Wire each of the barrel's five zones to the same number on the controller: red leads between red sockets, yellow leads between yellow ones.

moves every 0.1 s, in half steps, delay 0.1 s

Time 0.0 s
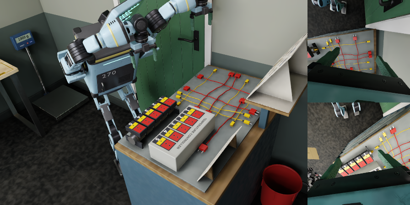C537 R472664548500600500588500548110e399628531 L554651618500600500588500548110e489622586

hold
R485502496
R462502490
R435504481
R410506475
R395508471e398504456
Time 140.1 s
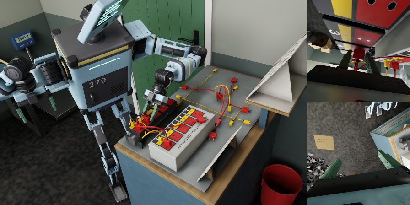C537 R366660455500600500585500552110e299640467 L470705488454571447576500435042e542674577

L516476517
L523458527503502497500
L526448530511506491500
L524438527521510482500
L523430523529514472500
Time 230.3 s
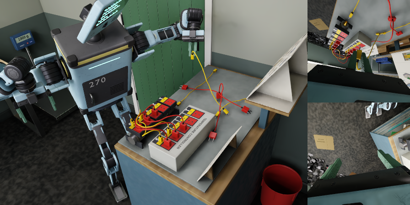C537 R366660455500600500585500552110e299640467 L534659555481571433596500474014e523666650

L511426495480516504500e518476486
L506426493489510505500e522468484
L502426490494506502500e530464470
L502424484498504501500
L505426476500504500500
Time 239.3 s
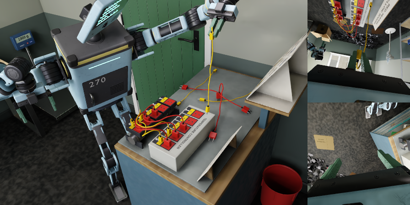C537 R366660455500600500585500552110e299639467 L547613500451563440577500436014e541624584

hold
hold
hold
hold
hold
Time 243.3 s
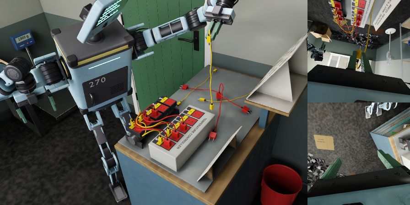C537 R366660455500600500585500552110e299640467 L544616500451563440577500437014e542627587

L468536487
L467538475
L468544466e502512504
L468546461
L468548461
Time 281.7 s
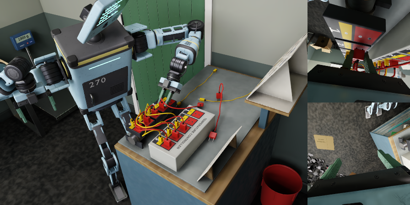C537 R366659455500600500585500553110e299640467 L488704511455570445577499436031e545651610

L494536492e504496474
Le503496477
hold
hold
L494530492
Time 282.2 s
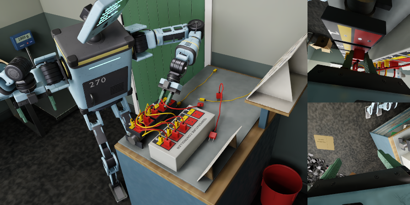C537 R366660455499600500585500552110e299640467 L488705510454570445577499436031e545651609

L494526492
L498514494504500498500
L499500498502500499500
L500498500
hold
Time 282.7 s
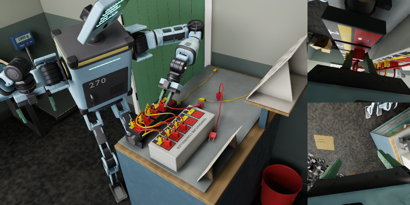C537 R366660455500600500585500552110e299640467 L488705510455570445577500436031e545651609

L499496498
hold
hold
L500496500500500500511
hold
hold
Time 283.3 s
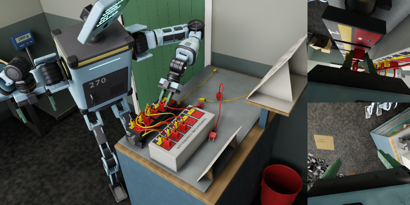C537 R366659455500600500585500552110e299640467 L488704510455570445577499436041e545650609

hold
L508494508
L517478519
L523460527504498498500
L524446531508496494500
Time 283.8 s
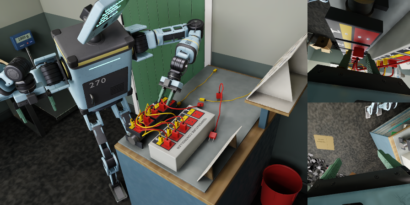C537 R366660455500600500585500552110e299640467 L490702512455570445577500436042e544651613

L523436529517492488500
L524428527526488480500
L528436525532486478506
L536456524534484477500
L546482522533484480500
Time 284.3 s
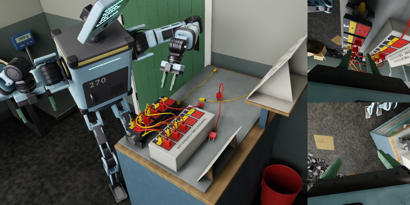C537 R366660455500600500585500552110e299640467 L497684520470584456582500443047e543645616

L552506519532486482500e501472471
L548518514526488484500e503482477
L537518510519492488500
L533524510518492490500
L537528510518492492500
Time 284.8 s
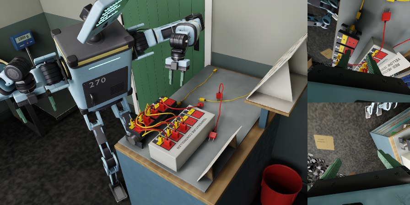C537 R366660455500600500585500552110e299640467 L510685525489597478589500454048e544640608

L549536514524490490500
L562546517530486485500
L566548517532486484500
L559542516529488487500
L548534514525490492500e503496471
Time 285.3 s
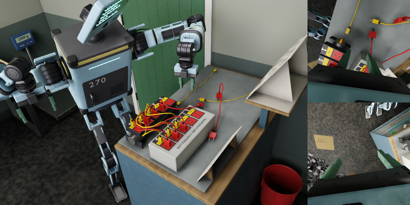C537 R366660455500600500585500552110e299640467 L525697530501600504593500464048e545641601

L533524510517492493500
L530522509515494494500
L537530510519492494500
L540542511521492493500
L534550509517494495500
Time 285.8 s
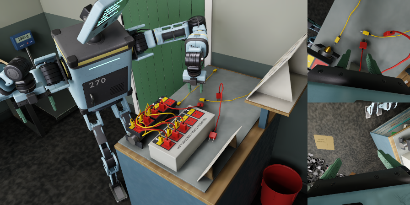C537 R366659455500600500585500552110e299640467 L535704533506598520596500471048e546641596

L525550507512496497500
L510544502506498498500
L501530502
L500512500
hold
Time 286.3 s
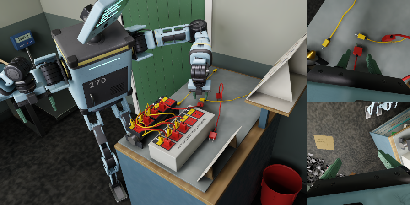C537 R366660455500600500585500552110e299640467 L540716534508595530597500475048e546645591

hold
hold
hold
L499518503e500500500
L500534504500502500500e500506496
L500540504e501510497
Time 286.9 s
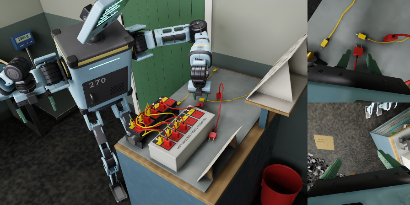C537 R366659455500600500585500552110e299640467 L540718534508595530597500475048e546645591

L499540503e501512491
L500532500
L500522500
L500512500
hold
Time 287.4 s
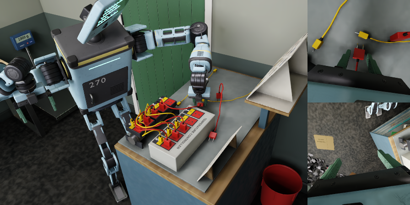C537 R366660455500600500585500552110e299640467 L540727535508595530597500474048e546647589

hold
L500500500500500500470
hold
hold
hold
